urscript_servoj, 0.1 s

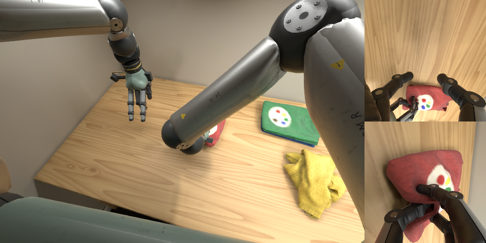R joints 112 -15 -129 113 -72 -25 -131, 506 0 49, 65 -13 -75, 73 -15 66, 0, tips 0 3 140, 23 -5 141, 0 18 150, -23 -6 141. L joints 116 43 -116 100 -72 21 -34, 548 231 153, 0 -13 -99, 100 0 0, 41, tips 0 30 145, 23 -103 129, 0 -29 147, -23 -103 129. Torso joints 660. Base. Head 10 52. Camera 129 15 599, 60 10 -79, 17 -99 0
servoj([1.9520, -0.2622, -2.2552, 1.9656, -1.2491, -0.4411, -2.2846]) # right
rq_move(255) # right
set_thumb([0.000, 0.003, 0.140]) # right
set_index([0.023, -0.005, 0.141]) # right
set_middle([0.000, 0.018, 0.150]) # right
set_ring([-0.023, -0.006, 0.141]) # right
servoj([2.0276, 0.7426, -2.0332, 1.7395, -1.2623, 0.3751, -0.5867]) # left
rq_move(171) # left
set_thumb([0.000, 0.030, 0.145]) # left
set_index([0.023, -0.103, 0.129]) # left
set_middle([0.000, -0.029, 0.147]) # left
set_ring([-0.023, -0.103, 0.129]) # left
set_torso([0.660])
set_base([0.000, 0.000, 0.0000])
set_head([0.1729, 0.9063])

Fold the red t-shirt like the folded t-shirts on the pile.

servoj([1.9317, -0.3091, -2.2582, 1.9754, -1.2868, -0.4477, -2.2170]) # right
set_thumb([0.000, 0.019, 0.129]) # right
set_index([0.023, -0.007, 0.140]) # right
set_middle([0.000, -0.010, 0.138]) # right
set_ring([-0.023, -0.009, 0.139]) # right
set_base([0.000, 0.000, -0.0001])
